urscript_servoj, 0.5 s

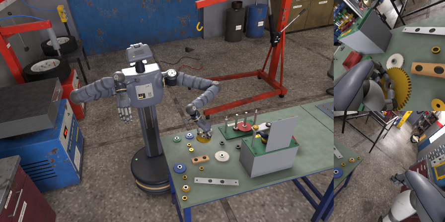R joints 116 39 -76 108 -96 99 -112, 493 -127 411, 0 0 -100, 100 0 0, 96, tips 15 -12 123, 21 106 124, 4 106 125, -13 107 122, -28 104 102. L joints 69 63 -76 119 43 -95 97, 508 328 110, -1 0 -100, -72 -69 1, 13, tips 17 -28 107, 18 -65 108, 6 -45 62, -10 -43 56, -22 -41 51. Torso joints 716. Base. Camera 1619 -62 1230, -79 11 -60, 21 97 -9
servoj([2.0257, 0.6855, -1.3309, 1.8918, -1.6729, 1.7278, -1.9603]) # right
rq_move(0) # right
set_thumb([0.015, -0.012, 0.123]) # right
set_index([0.021, 0.106, 0.124]) # right
set_middle([0.004, 0.106, 0.125]) # right
set_ring([-0.013, 0.107, 0.122]) # right
set_little([-0.028, 0.104, 0.102]) # right
servoj([1.2019, 1.0960, -1.3327, 2.0748, 0.7473, -1.6627, 1.6920]) # left
rq_move(222) # left
set_thumb([0.017, -0.028, 0.107]) # left
set_index([0.018, -0.065, 0.108]) # left
set_middle([0.006, -0.045, 0.062]) # left
set_ring([-0.010, -0.043, 0.056]) # left
set_little([-0.022, -0.041, 0.051]) # left
set_torso([0.716])
set_base([0.000, 0.000, 0.0000])

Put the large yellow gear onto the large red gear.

servoj([2.0259, 0.6878, -1.3305, 1.8951, -1.6725, 1.7283, -1.9592]) # right
servoj([1.2155, 1.3638, -1.2308, 2.0013, 0.8597, -1.5247, 1.4763]) # left
rq_move(255) # left
set_thumb([0.020, -0.052, 0.093]) # left
set_index([0.023, -0.042, 0.094]) # left
set_little([-0.021, -0.041, 0.050]) # left
set_base([0.000, 0.000, -0.0001])
